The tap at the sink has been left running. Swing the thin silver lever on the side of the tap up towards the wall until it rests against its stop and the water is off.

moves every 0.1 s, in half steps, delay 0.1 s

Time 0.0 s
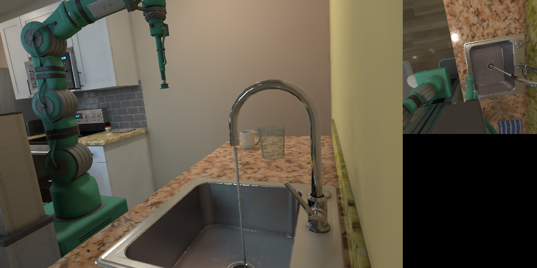C510 R472495456500600500591500458040e381448464

hold
R502502497
R505510489499500497500
R509524475500500496500
R511536460500500493500
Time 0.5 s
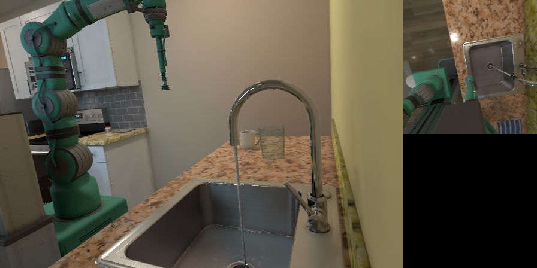C510 R473498453502600500591498458040e380448464

R517550442499500490500
R523562429498500485500
R529570424497500482500
R531572425497500479500
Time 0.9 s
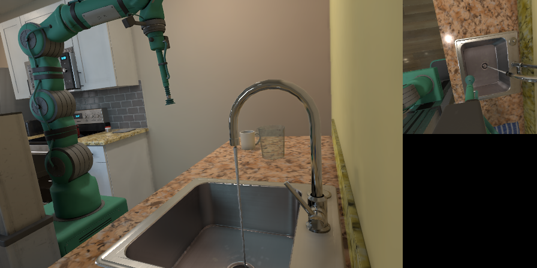C510 R477509440510599500590491458040e378448465

R533570424497500475500
R535568425495500473500
R538570425495502473500
R541570427496502472500
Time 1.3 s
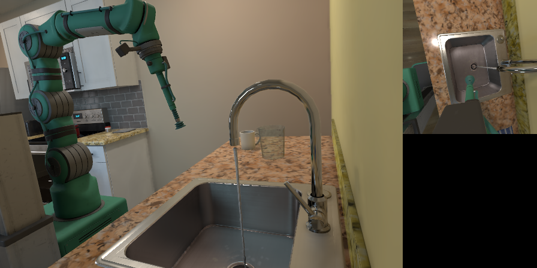C510 R485525423527596499587475458040e377448466

R547568428495500471500
R551566430495500471500
R556566434496500472500
R561564437496500472500
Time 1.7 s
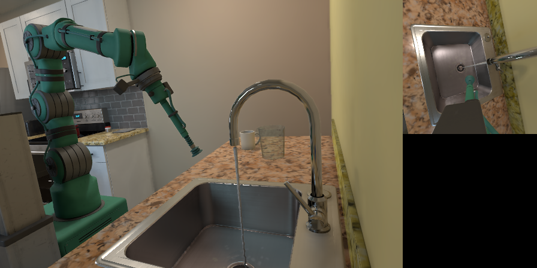C510 R497542406549587498579455458040e384449462

R566562440496500472500
R569554446495500473500
R576548453496502476500
R588542458497502479500
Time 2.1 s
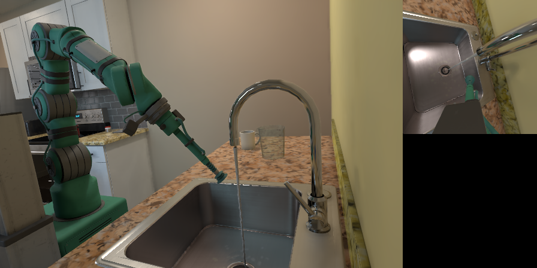C510 R511555393564577496569441458040e396453451

R591536465496500481500
R589524475497500482500
R579510483498500485500
R568502489
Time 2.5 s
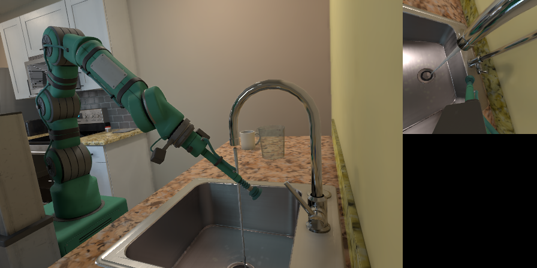C510 R528561386572570495562433459040e407458443

R557496491499498494500
R546492491
R537488490499500497500
R532482490
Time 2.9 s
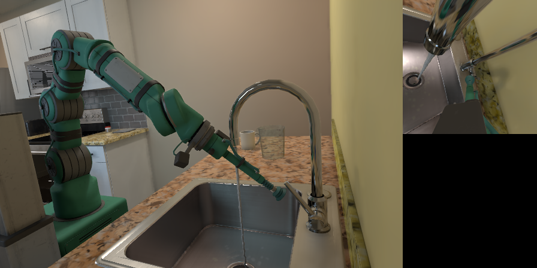C510 R539560384574568495561431460040e415462438

R532476490
R536472487
R539474487
R542478486
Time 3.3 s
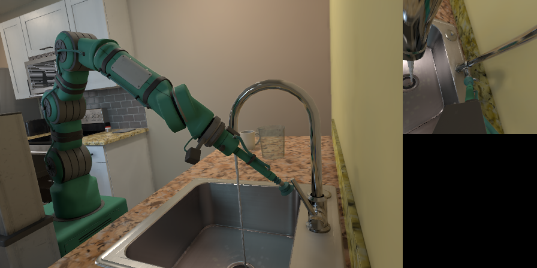C510 R546558381574567495560431459040e419464436

R539482487
R536484487
R534486488
R530490490
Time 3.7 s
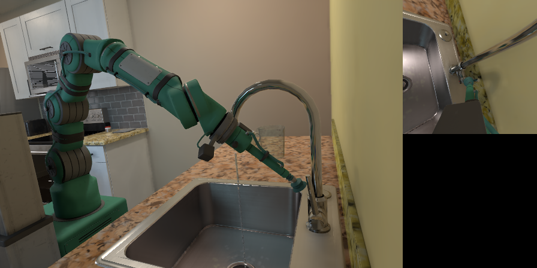C510 R551557379574567495560431459040e423466434

R527492491
R524492492
R524492492
hold
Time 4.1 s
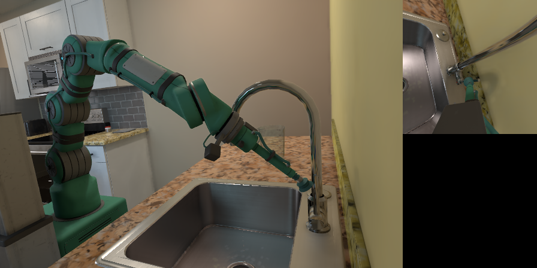C510 R553557378574567495560431459040e425468433

hold
hold
R514492497
R502492501
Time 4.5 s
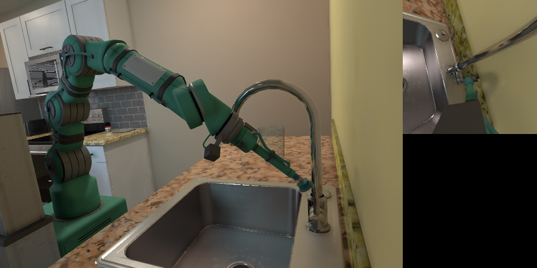C510 R553557378574567494559430459040e425468433

R480488509
R453484518
R431480523
R418470522
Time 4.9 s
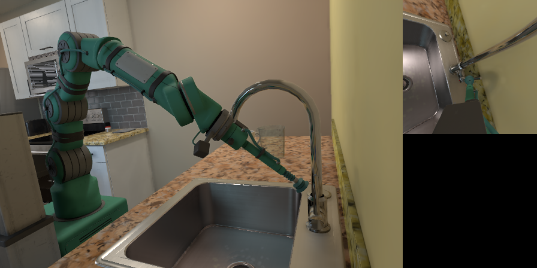C510 R545554380574567495559430460040e417463437

R415462515
R419458508
R431458504
R445462501
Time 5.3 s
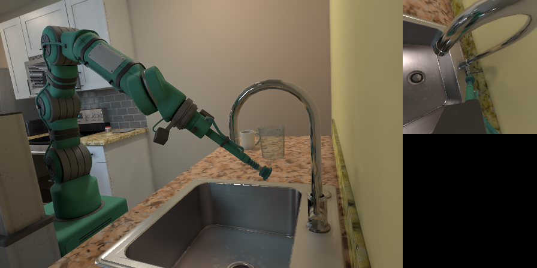C510 R527545382575566495559430460040e403457445

R463472498
R479482499
R490492501
hold
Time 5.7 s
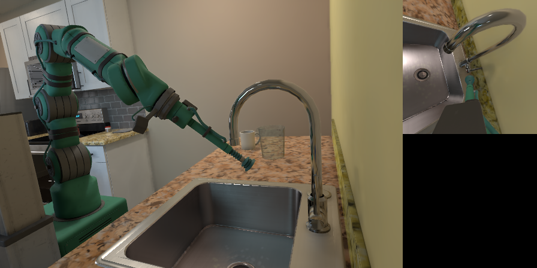C510 R522541382574567495560431460040e399455447

hold
hold
hold
Re500490500
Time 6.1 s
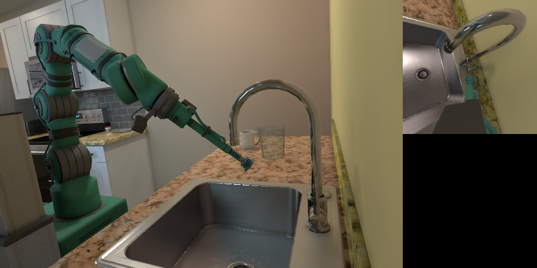C510 R522541382574567495560431460040e399455447

R501496503
hold
hold
hold
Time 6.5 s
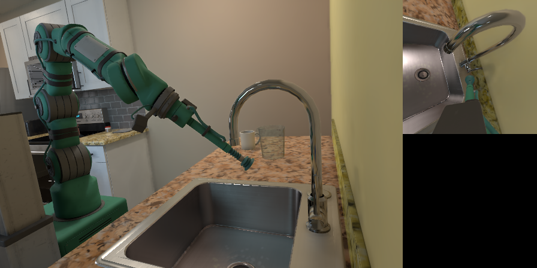C510 R522541382574567495560431460040e399454447

hold
hold
hold
hold
